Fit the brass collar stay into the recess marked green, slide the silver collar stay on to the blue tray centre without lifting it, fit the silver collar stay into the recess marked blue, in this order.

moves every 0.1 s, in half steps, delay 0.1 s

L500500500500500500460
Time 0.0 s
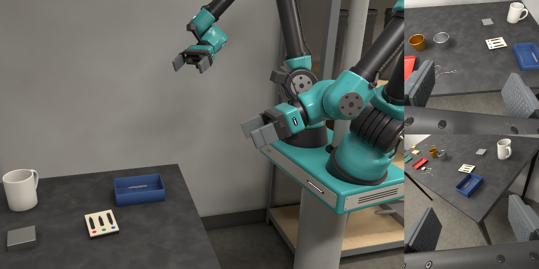C522 R490582601450533420416506555094 L526586463409538484492521597094

L497502503497504501460
L491506509495510503460
L482510517490520505500
L473514525487528508500
L466520533482538511460
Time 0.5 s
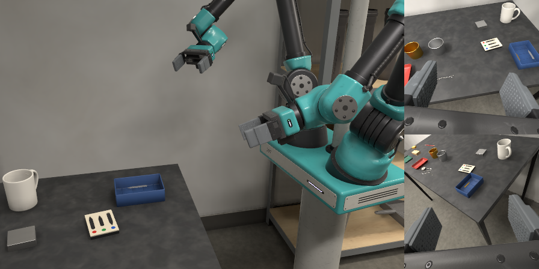C522 R490582601450533420416506555094 L523588467406533495504527596080

L460524539479546512460
L454526542478552514500
L454528544477556513500
L454530544477556511500
L452530543478558509500
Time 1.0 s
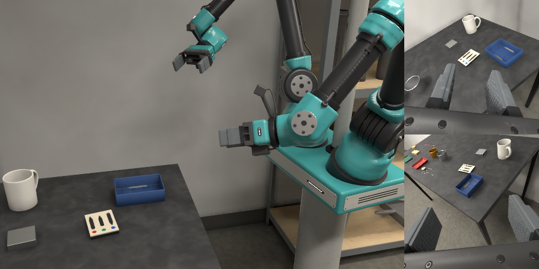C522 R490582601450533420416506555094 L511596478410525535543549576040

L452532543478558508500
L453530541478558508500
L453528539477558505500
L451530540476558503500
L453530541477558501500
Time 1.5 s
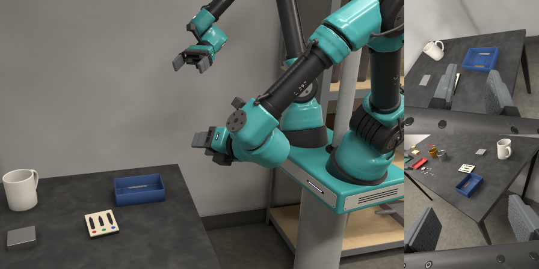C522 R490582601450533420417506555094 L498604490439531572570564532040

L451530540475558500500
L451530539473556497500
L451530539472556495500
L451530539472554495500
L449530540470552494500
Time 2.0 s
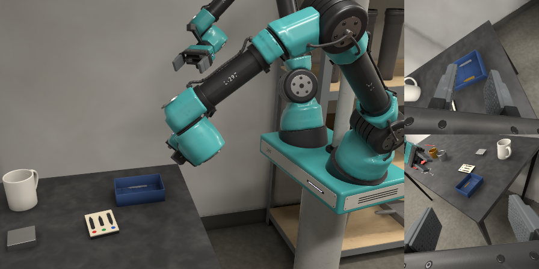C522 R490582601450533420417506555094 L485612500484552584574563475040

L449530540466552493500
L449530540465552492500
L449530540463548492500
L447532539461546491500
L452534537460544493500
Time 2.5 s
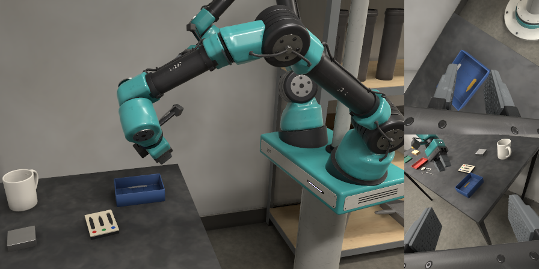C522 R490582601450533420417506555094 L471620510524577560554541426040

L457536534460540493500
L466536527464532494500
L475540519468526496500
L486538510473522497500
L496534505477518499500
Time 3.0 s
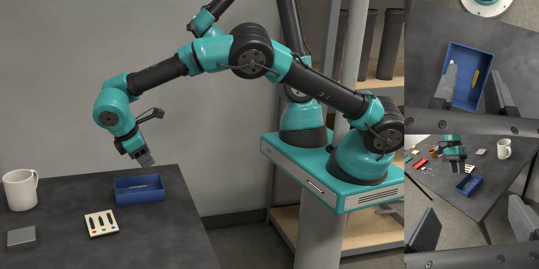C522 R490582601450533420416506555094 L462630517541588523529511405040

L501526498481514500500
L502520501485510499500
L502514501492506499500
hold
hold
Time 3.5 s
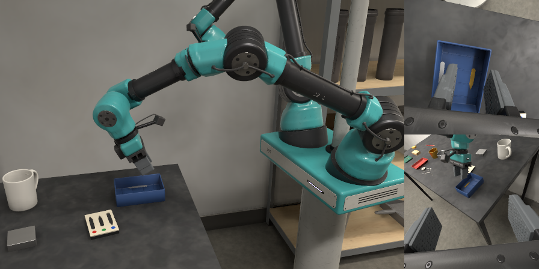C522 R490582601450533420416507555094 L463635517543590509521500402040

L498502499500500500473
L496514494
L494526487
L492530485501498498500
L491530489
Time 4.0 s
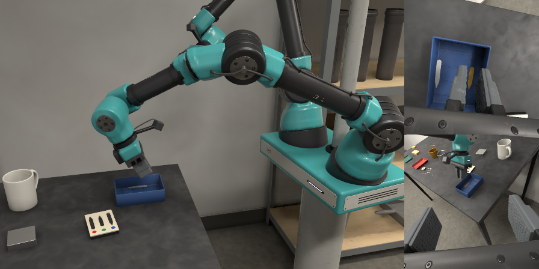C522 R490582601450533420416506555094 L461640514543590510522500402013

L494532494
L497534497
L499534497
L501532498
L500528500
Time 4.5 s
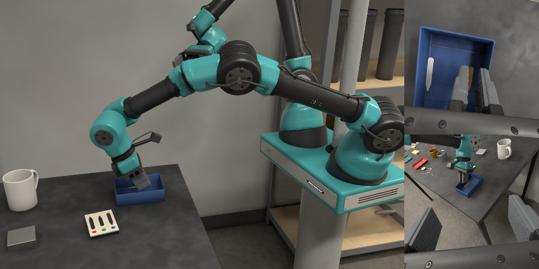C522 R490582601450533420416506555094 L460648513544589510522500402013

L500528500
L500522500
L500514500
hold
L500502500
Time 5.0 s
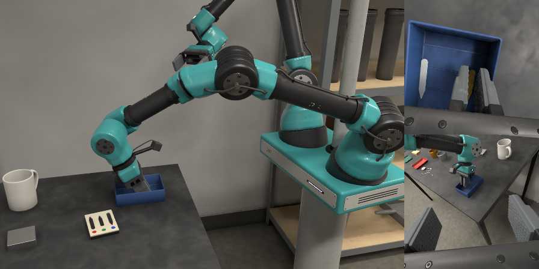C522 R490582601450533420416507555094 L460653513544589510522500402013

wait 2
L500504500
L501508498
L501512498
L500510500
L500506500
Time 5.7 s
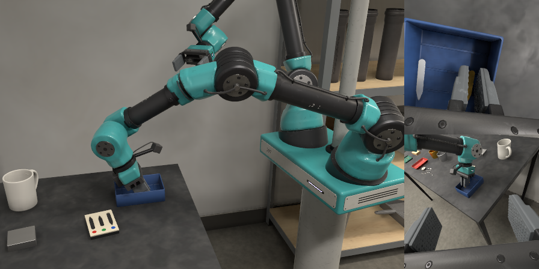C522 R490582601450533420416507555094 L461655513543590510522500402013

hold
hold
hold
L500500500500500500497
hold
L500500500500500500497
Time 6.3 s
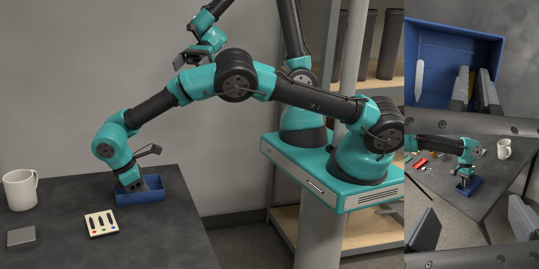C522 R490582601450533420416507555094 L461656513543590510522500402010

hold
hold
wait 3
L499488502
L499472502
L501454504
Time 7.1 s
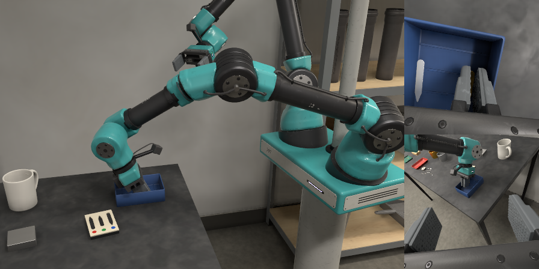C522 R490582601450533420416507555094 L461654513543590510522500402008

L499442504500504500500
L491438491499520502500
L484446473501538504500
L477466461501550504500
L472490451501554504500
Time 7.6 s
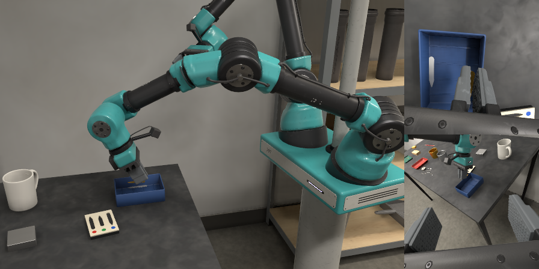C522 R490582601450533420416506555094 L458639510542591502502501400008

L469504447500556506500
L466504444500556506500
L465506446501556504500
L466508444503556505500
L465506446502556507500
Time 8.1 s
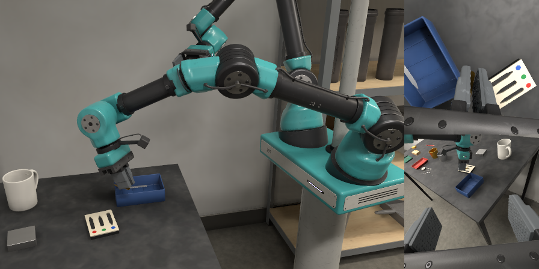C522 R490582601450533420416506555094 L449640495534592483451501413008

L465506448502556507500
L465506453503552505500
L468508456503548503500
L471510461503544503500
L475514466503536503500
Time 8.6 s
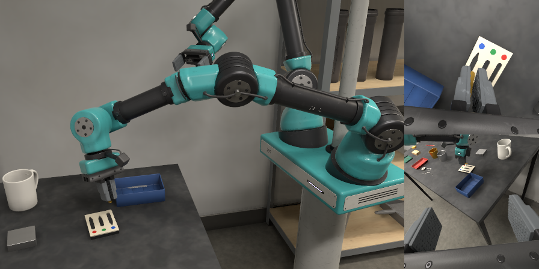C522 R490582601450533420416506555094 L440641482519594473415501447008

L482524477501526503500
L489534488501518503500
L497530497
L501522498500504500500
L500510500
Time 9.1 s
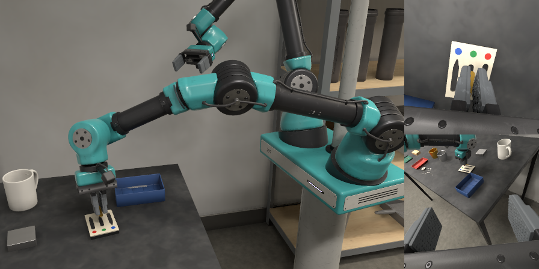C522 R490582601450533420416507555094 L436648478512595472407501463008

hold
hold
L498506499
L499514497
L501518498
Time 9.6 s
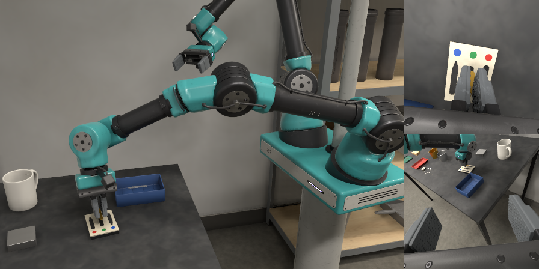C522 R490582601450533420416507555094 L436650478512595472407501464008

L500516500
L499514502
L500508500
L500504500
hold
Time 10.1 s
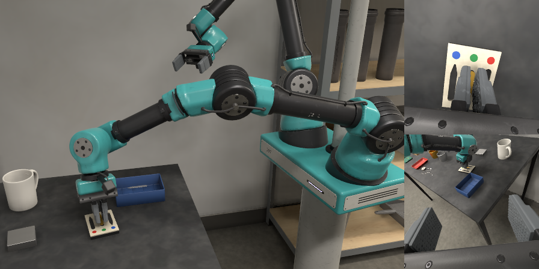C522 R490582601450533420416506555094 L436653478512595472407501463008

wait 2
L501502503
L501504503
hold
L500504500
hold
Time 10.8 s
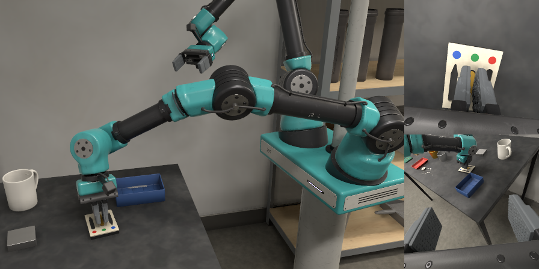C522 R490582601450533420416507555094 L436654478512595472407501464008

L501502498
hold
hold
hold
L500500500498500499520
hold
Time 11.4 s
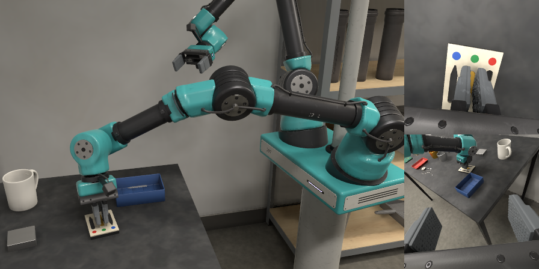C522 R490582601450533420416507555094 L436654478512595471407501463008

hold
hold
hold
hold
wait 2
L500486500500500500540
